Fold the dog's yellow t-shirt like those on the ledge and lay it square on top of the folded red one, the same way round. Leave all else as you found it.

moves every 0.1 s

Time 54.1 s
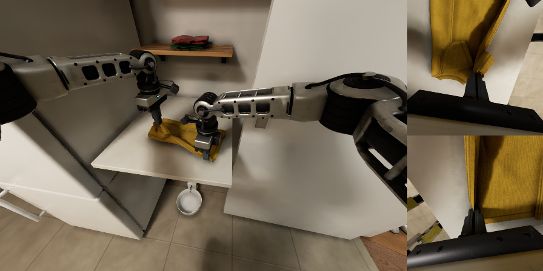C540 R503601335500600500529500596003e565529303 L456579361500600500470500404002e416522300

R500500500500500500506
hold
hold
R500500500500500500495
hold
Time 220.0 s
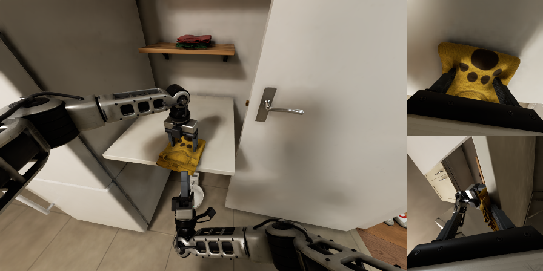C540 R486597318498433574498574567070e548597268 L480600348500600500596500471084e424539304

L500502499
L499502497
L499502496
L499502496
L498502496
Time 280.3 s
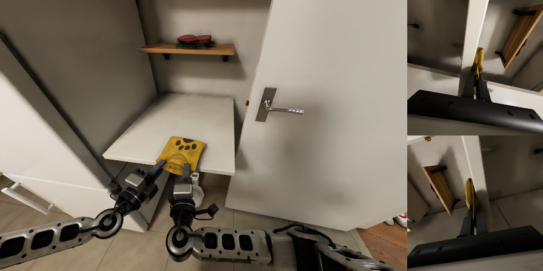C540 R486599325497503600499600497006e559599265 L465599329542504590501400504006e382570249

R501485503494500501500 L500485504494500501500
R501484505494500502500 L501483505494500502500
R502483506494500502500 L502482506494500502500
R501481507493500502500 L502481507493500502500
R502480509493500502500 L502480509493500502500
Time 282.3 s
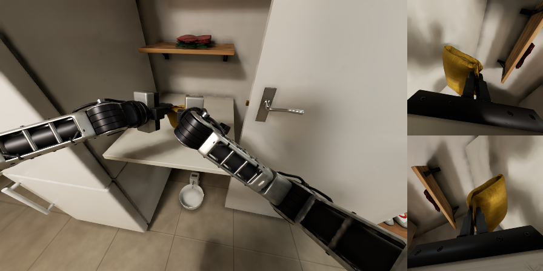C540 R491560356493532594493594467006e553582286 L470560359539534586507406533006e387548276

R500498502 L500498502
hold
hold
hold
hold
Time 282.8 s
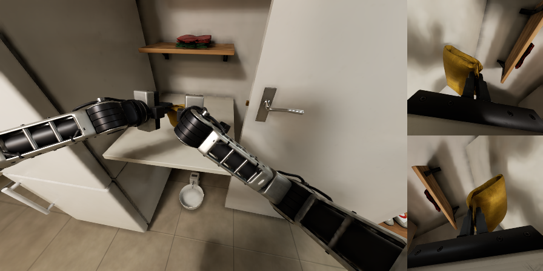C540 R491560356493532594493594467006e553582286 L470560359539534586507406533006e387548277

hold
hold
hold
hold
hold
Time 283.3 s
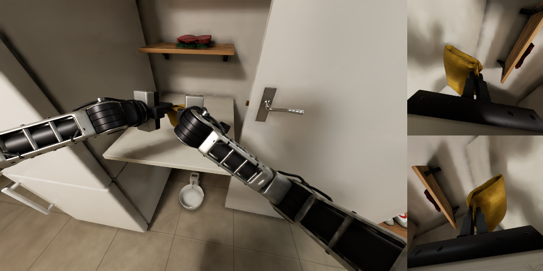C540 R491560356493532594493594467006e553582286 L470560359539534586507406533006e387548277

hold
hold
hold
hold
hold
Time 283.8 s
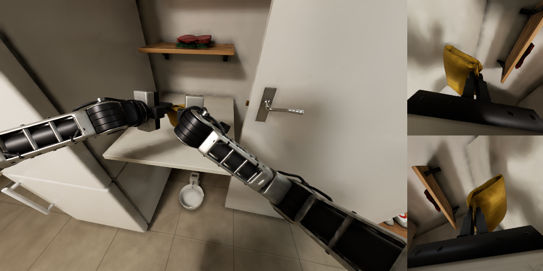C540 R491560356493532594493594467006e553582286 L470560359539534586507406533006e387548277

hold
hold
hold
hold
hold
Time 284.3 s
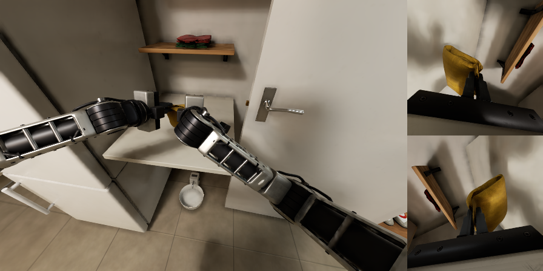C540 R491560356493532594493594467006e553582286 L470560359539534586507406533006e387548277

R500494505 L500494505500499500500
R501487511 L500487511500498500500
R501483515500499500500 L500483514
R500481516 L500481516500499500500
R500479517500499500500 L500478517
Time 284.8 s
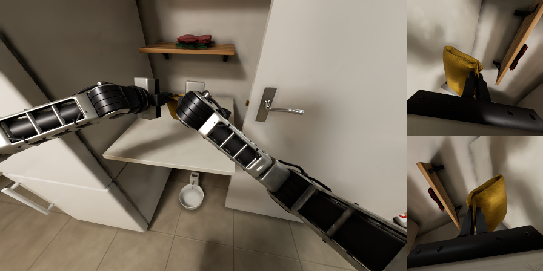C540 R492552363492532594493594467006e552577290 L471552366537533587507406533006e389546280

R500478518500498500500 L500477518501499500500
R500476520501498500500 L500476519501498500500
R501475521 L501475519
R501474521501499500500 L500474520501499499500
R500474520501498500500 L500474520
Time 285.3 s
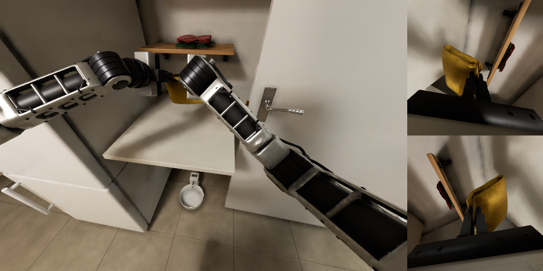C540 R492539375489531594494595468006e549567296 L470538377535532588505405532006e394540287

R500474520502498500500 L500474520501499500500
R501474521 L500474520502498500500
R501474521501499500500 L500474519502498500500
R500474519502499500500 L500474519
R501474518502499500500 L500474518502499500500
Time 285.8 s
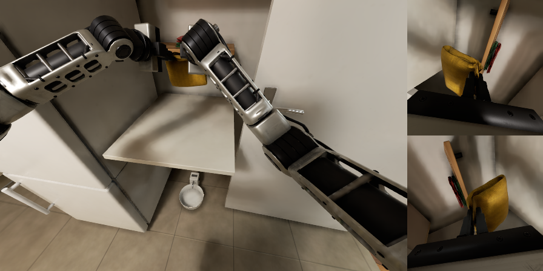C540 R492524386487528595495596471006e546554300 L471523388533529590504405530006e401533293

R501475518502499499500 L501476517502498500500
R500477517502499500500 L501477516502498499500e511486506
R500478516502499500500 L500478516502499499500e510487505
R501479515502499500500 L500479514502499500500
R501481514503499500500 L501481513502499500500
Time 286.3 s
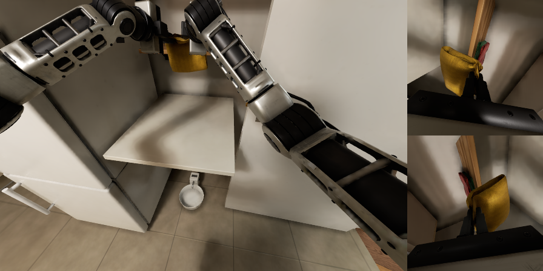C540 R492513395486525596496597474006e543542302 L471512397531526592503403526006e408527297

R501483512 L501483512502499500500
R500484511502499499500 L500484511502499500500
R500486509502499499500 L500485509502500500500
R501489508502499500500 L500489507502500500500
R500493504 L500494504
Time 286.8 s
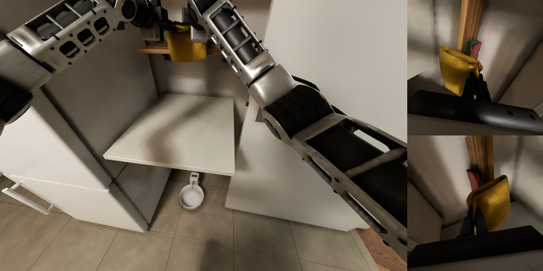C540 R493505400484521596497597478006e541534302 L471505402530523593503403523006e414523299

hold
R500500500
L500500500
hold
hold
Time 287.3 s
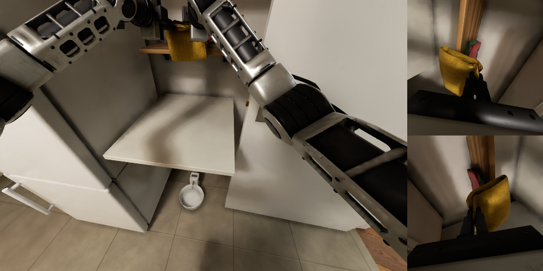C540 R492505400484521596497598478006e541533302 L471504402530522593503403523006e414523300

hold
hold
hold
hold
hold
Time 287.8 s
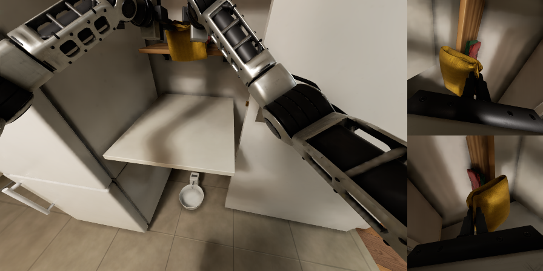C540 R493505400484521596497598478006e541533302 L471504402530522593503403523006e414523300

hold
R500499500
R500495500 L500495500
R500487500e499487500 L500487500e500488499
R500479499e500479500 L500479499e500479500
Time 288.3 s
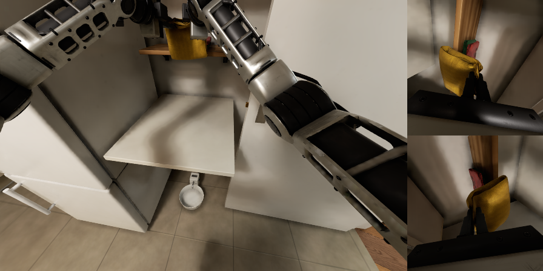C540 R493503401484521596497597478006e541533302 L471503402530522593503403523006e415523299

R500474499e500475500 L500474499e500476500
R500475500e499475500 L500475500e500476500
R500476500e499476500 L500477500e500477500
R500477500e500477500 L500477500e500478500
R500479500e500478500 L500478500e500478500
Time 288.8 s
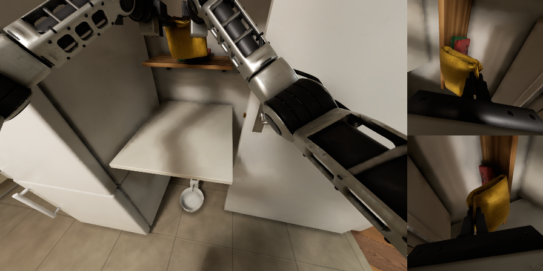C540 R492502400484521596497598478006e540532302 L471502402530522593503403523006e415523300

R500480500e500479500 L501480500e500479500
R500484500e501483500 L500484500e498481500
R500491500 L500491500e498488499
Le499496500
hold
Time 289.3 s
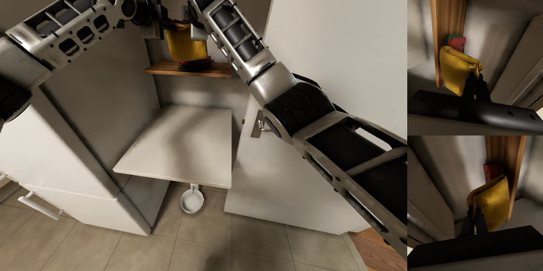C540 R492504400484521596497597478006e541533302 L471504402530522593503403523006e414523299

hold
hold
hold
hold
hold
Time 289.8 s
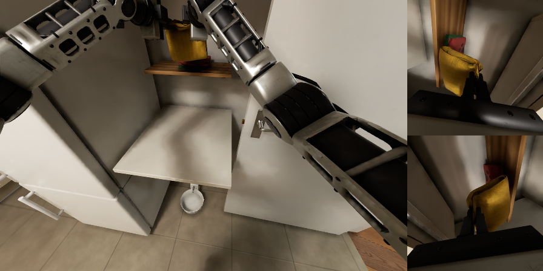C540 R493504400484521596497598478006e541533302 L471504402530522593503403523006e414523300

hold
hold
hold
B501500500
B507500500
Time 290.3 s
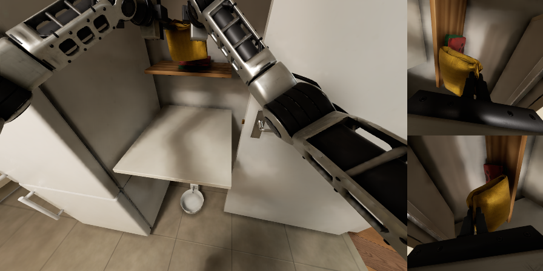C540 R492504400484521596497598478006e541533302 L471504402530522593503403523006e414523300

B520500500
B534500500
B546500500
B554500500
L500500501 B558500500
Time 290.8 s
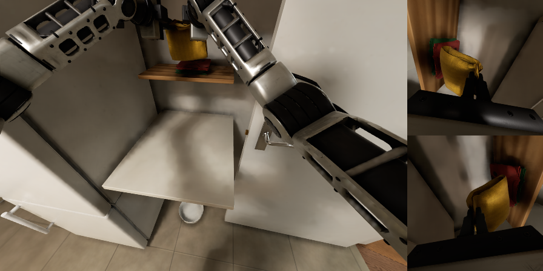C540 R492504400484521596497598478006e541533299 L471504402530522593503403523006e414523296

B557500500
B552500500
B543500500
B531500500
B517500500
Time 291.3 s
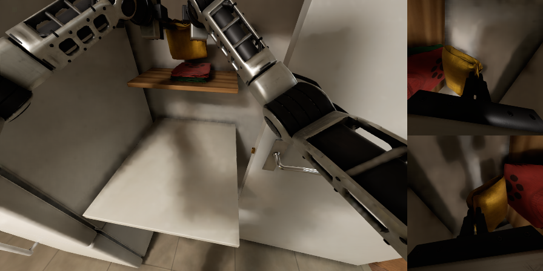C540 R492505400484521596497597478006e541533301 L471504402530523593503403523006e414522298

hold
hold
hold
hold
hold
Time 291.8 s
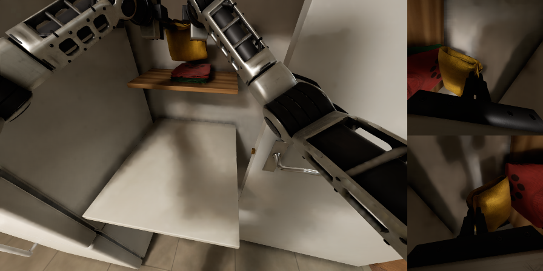C540 R492504400484521596497598478006e541533302 L471504402530522593503403523006e414522299

hold
hold
hold
hold
hold
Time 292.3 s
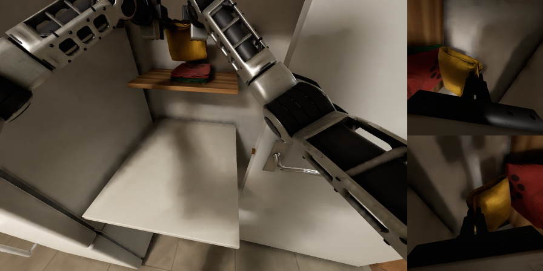C540 R492504400484521596497598478006e541533302 L471504402530522593503403523006e414522300

hold
hold
hold
hold
R502500504500501500500 L502500504
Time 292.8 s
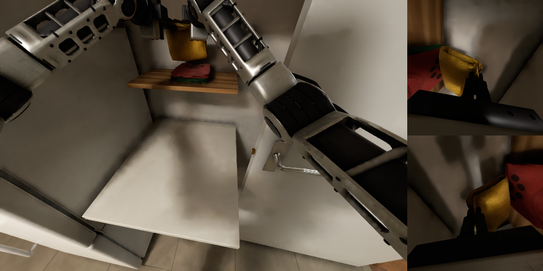C540 R493504401484521596497598478006e541533303 L471504402530522593503403523006e414522300

R504500508 L504500509500501501500
R505501511500501501500 L506500511
R505502512500502502500 L506500512500501501500
R505502512 L506500513500502501500
R506502512500501501500 L506501513500502501500
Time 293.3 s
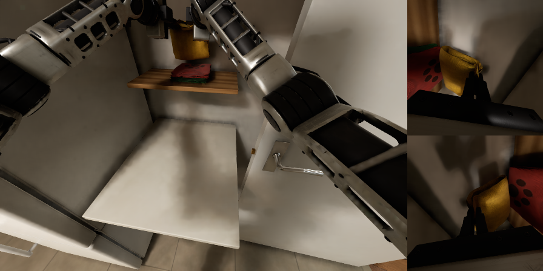C540 R495505407487521597494597478006e539529302 L474504409532523592505403523006e421521302

R506503512500501502500 L506502513500501502500
R505503511500501502500 L505502512
R504504510499501501500 L504503510500501502500
R503504509499501501500 L504504509
R503505507500501502500 L503504508499500501500
